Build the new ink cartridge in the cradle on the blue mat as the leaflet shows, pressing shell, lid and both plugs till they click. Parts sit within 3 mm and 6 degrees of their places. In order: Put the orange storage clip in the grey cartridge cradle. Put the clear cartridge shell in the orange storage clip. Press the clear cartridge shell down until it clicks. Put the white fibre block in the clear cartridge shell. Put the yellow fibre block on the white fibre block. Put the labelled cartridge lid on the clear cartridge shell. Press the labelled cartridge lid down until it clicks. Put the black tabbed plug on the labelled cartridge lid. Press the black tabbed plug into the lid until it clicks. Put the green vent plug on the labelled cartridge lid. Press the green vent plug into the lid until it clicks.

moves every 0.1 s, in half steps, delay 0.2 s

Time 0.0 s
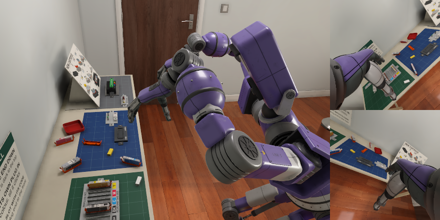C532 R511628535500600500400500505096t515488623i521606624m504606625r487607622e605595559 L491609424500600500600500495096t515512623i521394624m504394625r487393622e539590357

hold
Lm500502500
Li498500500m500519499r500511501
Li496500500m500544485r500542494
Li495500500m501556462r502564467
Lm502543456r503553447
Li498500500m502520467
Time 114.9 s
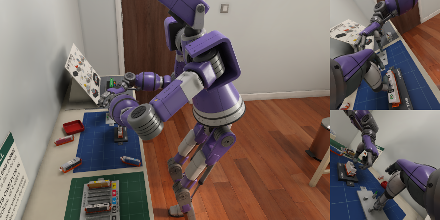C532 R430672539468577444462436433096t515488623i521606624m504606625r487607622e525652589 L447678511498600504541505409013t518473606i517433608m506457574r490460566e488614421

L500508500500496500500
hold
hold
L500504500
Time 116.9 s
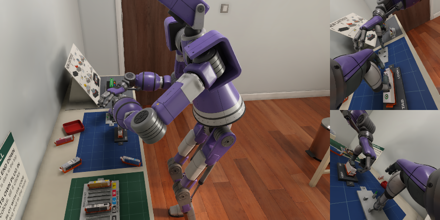C532 R430672539468577444462436433096t515488623i521606624m504606625r487607622e525652589 L446681511498600504546505411013t518473606i517433608m506457574r490460566e489617422

L500500502
hold
hold
hold
hold
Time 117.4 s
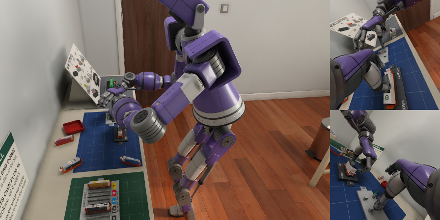C532 R430672539468577444462436433096t515488623i521606624m504606625r487607622e525652589 L446681512498600504546505411013t518473606i517433608m506457574r490460566e489617423

L500500502
hold
L499500504
hold
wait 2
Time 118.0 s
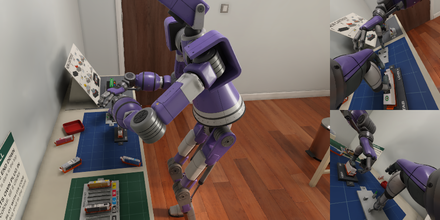C532 R430672539468577444462436433096t515488623i521606624m504606625r487607622e525652589 L446681512498600504546505411013t518473606i517433608m506457574r490460566e489617423

hold
L500500498
hold
L501500496
L503500496
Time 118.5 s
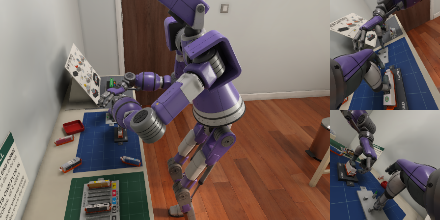C532 R430672539468577444462436433096t515488623i521606624m504606625r487607622e525652589 L446681512498600504546505411013t518473606i517433608m506457574r490460566e489617423

L503498494
L503498494
L501498494
L501500496
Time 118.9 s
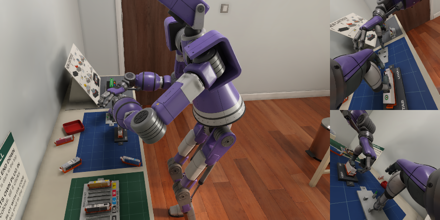C532 R430672539468577444462436433096t515488623i521606624m504606625r487607622e525652589 L447681511498600504546505411013t518473606i517433608m506457574r490460566e489617422

hold
hold
L500492500500496500500
L500484500500492500500
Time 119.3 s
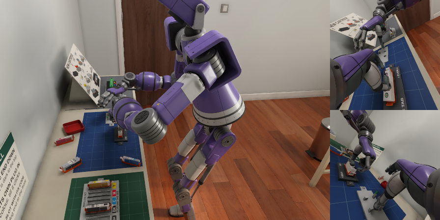C532 R430672539468577444462436433096t515488623i521606624m504606625r487607622e525652589 L447681511498600504546505411013t518473606i517433608m506457574r490460566e490617421

L502486500500482500500
L504496499500470500500
L504502499500456500500
L504500499500442500500
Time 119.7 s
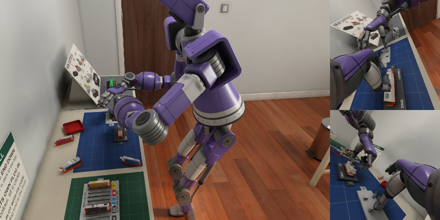C532 R430672539468577444462436433096t515488623i521606624m504606625r487607622e525652589 L447679511498600504557505418013t518473606i517433608m506457574r490460566e492619421

L504500499500434500500e532554526
L504500499500430502500
L504500499500428502500
L506500499500428502500e517550556
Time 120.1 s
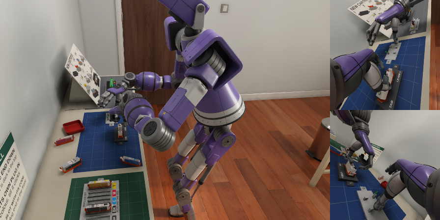C532 R430672539468577444462436433096t515488623i521606624m504606625r487607622e525652589 L448679510496600503587505452013t518473606i517433608m506457574r490460566e499630426

L506500499498430500500
L504498501498438500500
L504500501498448500500
L502502500498462500500
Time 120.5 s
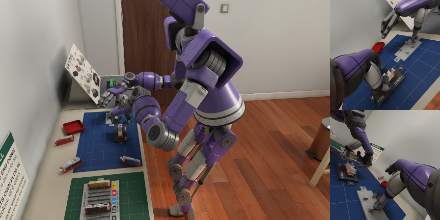C532 R430672539468577445462436433096t515488623i521606624m504606625r487607622e525652589 L449679510495600501600505504013t518473606i517433608m506457574r490460566e502640438

L502510500498478500500
L502514500500490502500
L502512500500496500500
hold
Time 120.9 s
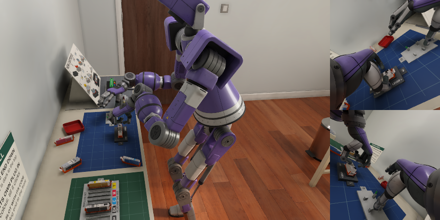C532 R430672539468577444462436433096t515488623i521606624m504606625r487607622e525652589 L449680509495600499598505518013t518473606i517433608m506457574r490460566e503643444

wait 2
L500502500
hold
L502502500
hold
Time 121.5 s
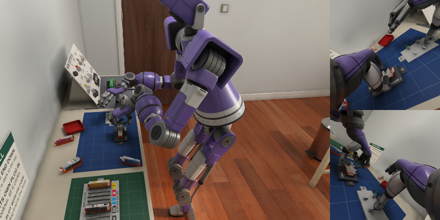C532 R430672539468577444462436433096t515488623i521606624m504606625r487607622e525652589 L449681509495600499598505519013t518473606i517433608m506457574r490460566e504643444

L504500501
hold
L502500500
L502500500
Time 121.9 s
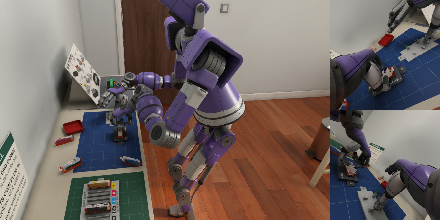C532 R430672539468577444462436433096t515488623i521606624m504606625r487607622e525652589 L450681510495600499598505519013t518473606i517433608m506457574r490460566e504644444

hold
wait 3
L502500500
hold
hold
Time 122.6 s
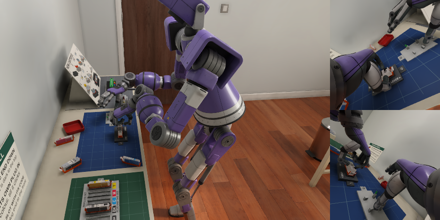C532 R430672539468577444462436433096t515488623i521606624m504606625r487607622e525652589 L450681510495600499598505519013t518473606i517433608m506457574r490460566e504644444

hold
hold
L502500500
Le494496497
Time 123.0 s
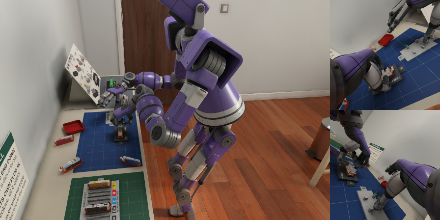C532 R430672539468577444462436433096t515488623i521606624m504606625r487607622e525652589 L450681510495600499598505519013t518473606i517433608m506457574r490460566e504644444

hold
hold
hold
hold
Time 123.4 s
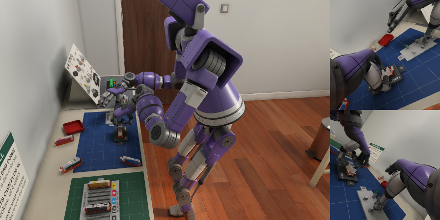C532 R430672539468577444462436433096t515488623i521606624m504606625r487607622e525652589 L451681510495600499598505519013t518473606i517433608m506457574r490460566e503643444

L498500500
hold
L496502499
hold
L498502500
L500502500
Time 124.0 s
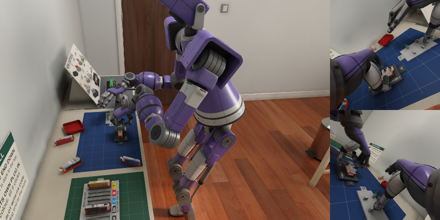C532 R430672539468577444462436433096t515488623i521606624m504606625r487607622e525652589 L450681510495600499598505519013t518473606i517433608m506457574r490460566e503643444

hold
L502502500
L502502500
hold
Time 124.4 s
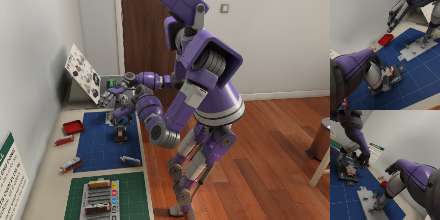C532 R430672539468577444462436433096t515488623i521606624m504606625r487607622e525652589 L450682510495600499598505519013t518473606i517433608m506457574r490460566e503643444

hold
L502500500
hold
L502500500
hold
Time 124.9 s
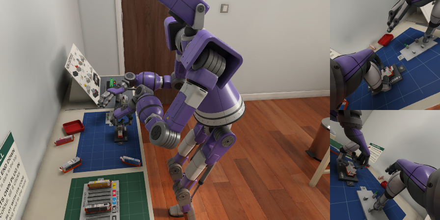C532 R430672539468577444462436433096t515488623i521606624m504606625r487607622e525652589 L450682510495600499598505519013t518473606i517433608m506457574r490460566e504643444

hold
hold
L500498500
hold
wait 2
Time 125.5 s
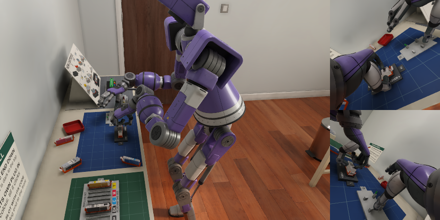C532 R430672539468577444462436433096t515488623i521606624m504606625r487607622e525652589 L451682510495600499598505519013t518473606i517433608m506457574r490460566e504643444

hold
L502500500
hold
L502498500
L500498500
hold
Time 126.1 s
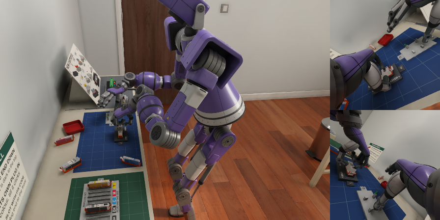C532 R430672539468577444462436433096t515488623i521606624m504606625r487607622e525652589 L451681510495600499598505519013t518473606i517433608m506457574r490460566e504643444

hold
L498500500
hold
L498502500
L498502500
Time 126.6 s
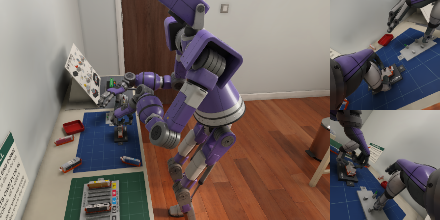C532 R430672539468577444462436433096t515488623i521606624m504606625r487607622e525652589 L451681510495600499598505519013t518473606i517433608m506457574r490460566e504643444

L498502500
hold
L500502500
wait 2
L502500500
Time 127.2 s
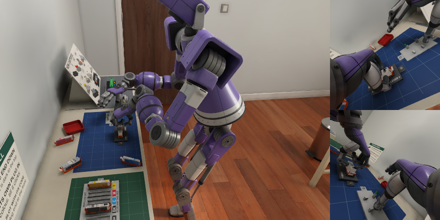C532 R430672539468577444462436433096t515488623i521606624m504606625r487607622e525652589 L450682510495600499598505519013t518473606i517433608m506457574r490460566e504643444

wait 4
L502500500
hold
hold
hold
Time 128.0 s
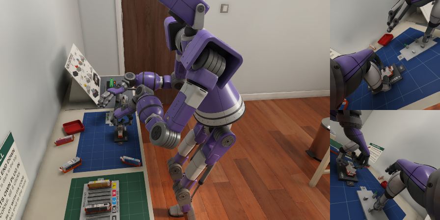C532 R430672539468577444462436433096t515488623i521606624m504606625r487607622e525652589 L451682510495600499598505519013t518473606i517433608m506457574r490460566e504644444

hold
hold
L502498500
hold
hold
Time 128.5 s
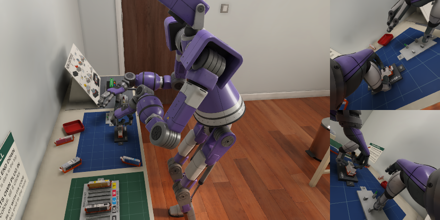C532 R430672539468577444462436433096t515488623i521606624m504606625r487607622e525652589 L451682510495600499598505519013t518473606i517433608m506457574r490460566e504644444

hold
hold
L500498500
hold
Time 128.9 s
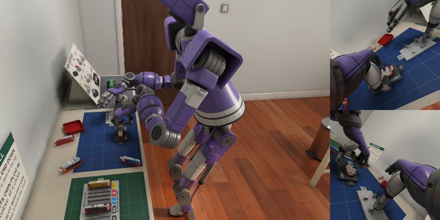C532 R430672539468577444462436433096t515488623i521606624m504606625r487607622e525652589 L451682510495600499598505519013t518473606i517433608m506457574r490460566e504644444

hold
hold
hold
hold
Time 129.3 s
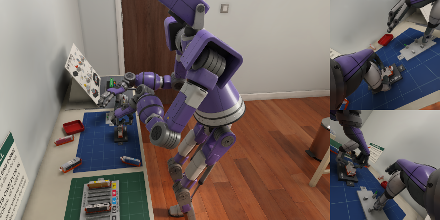C532 R430672539468577444462436433096t515488623i521606624m504606625r487607622e525652589 L451681510495600499598505519013t518473606i517433608m506457574r490460566e504644444

L498500500
hold
L496500499
L496500499
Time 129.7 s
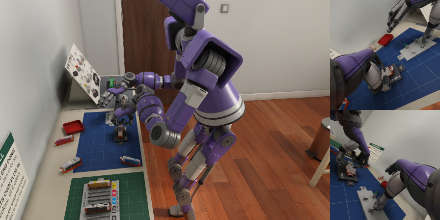C532 R430672539468577444462436433096t515488623i521606624m504606625r487607622e525652589 L451681510495600499598505519013t518473606i517433608m506457574r490460566e504644444

L496500499
L496500499
hold
hold
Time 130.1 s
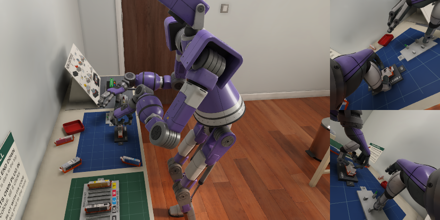C532 R430672539468577444462436433096t515488623i521606624m504606625r487607622e525652589 L450681510495600499598505519013t518473606i517433608m506457574r490460566e503643444

hold
L496498499
L494494499
L488496498
L484498497
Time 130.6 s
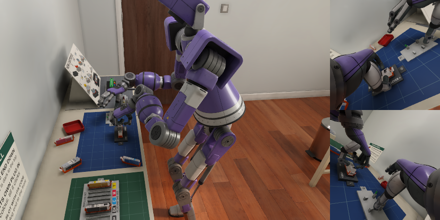C532 R430672539468577444462436433096t515488623i521606624m504606625r487607622e525652589 L449681509495600499598505519013t518473606i517433608m506457574r490460566e503643444

L482500497
L486500498
L490500498
L494500499
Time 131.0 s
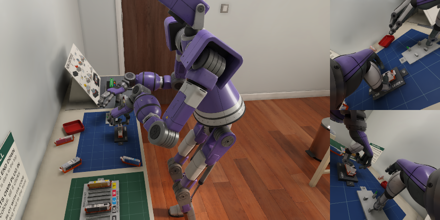C532 R430672539468577444462436433096t515488623i521606624m504606625r487607622e525652589 L446681509495600499598505519013t518473606i517433608m506457574r490460566e502642444

hold
L498502500
hold
L500502500
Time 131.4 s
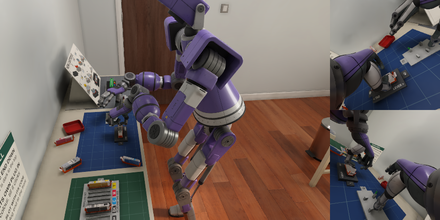C532 R430672539468577444462436433096t515488623i521606624m504606625r487607622e525652589 L445681509495600499598505519013t518473606i517433608m506457574r490460566e502642444

hold
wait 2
L500502500
hold
hold
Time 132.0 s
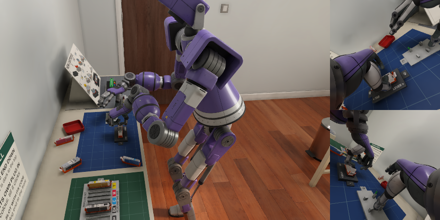C532 R430672539468577444462436433096t515488623i521606624m504606625r487607622e525652589 L445681509495600499598505519013t518473606i517433608m506457574r490460566e502642444

hold
L500502500
hold
hold
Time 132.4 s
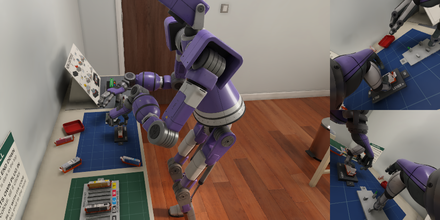C532 R430672539468577444462436433096t515488623i521606624m504606625r487607622e525652589 L445681509495600499598505519013t518473606i517433608m506457574r490460566e502642444

hold
hold
L500500500
L502498500
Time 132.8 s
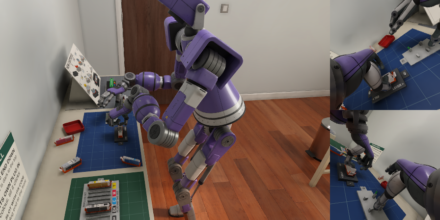C532 R430672539468577444462436433096t515488623i521606624m504606625r487607622e525652589 L445681509495600499598505519013t518473606i517433608m506457574r490460566e502642444

L504498501t499501501
L508498501
L512498502
L514498502
